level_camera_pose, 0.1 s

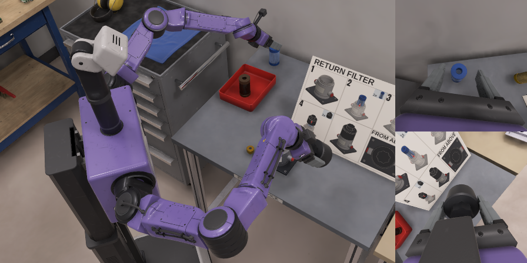R 231 1054 794, 57 79 22, 18 15 -97, 76. L 179 1144 1446, 60 70 40, 55 0 -83, 72. Base. Camera 1269, -9 75 65, 99 11 0
R558763449557579522518515403076 L545786612560570540555500417072 B500500500

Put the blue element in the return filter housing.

R558763449557579523518515403067 L545787612
